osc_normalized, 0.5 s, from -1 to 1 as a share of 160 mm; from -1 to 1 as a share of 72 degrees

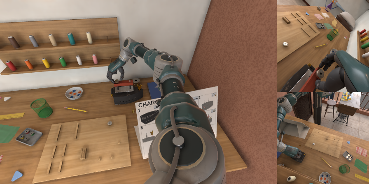R 530 -555 180, 0 0 -100, 64 77 0, 34, tips 15 22 124, 24 71 125, 6 71 125, -10 40 66, -21 39 60. Base. Head -60 45. Camera 96 -77 704, 36 -61 -71, -86 -51 0

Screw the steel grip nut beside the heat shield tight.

[-0.004, 0.000, -0.007, 0.000, 0.000, 0.000, 0.62, 0.003, 0.055, -0.004, 0.000, -0.029, 0.000, 0.000, -0.045, -0.005, 0.000, 0.000, 0.000, 0.000, 0.000, 0.000, 0.000, 0.000, 0.000, 0.000, 0.000]
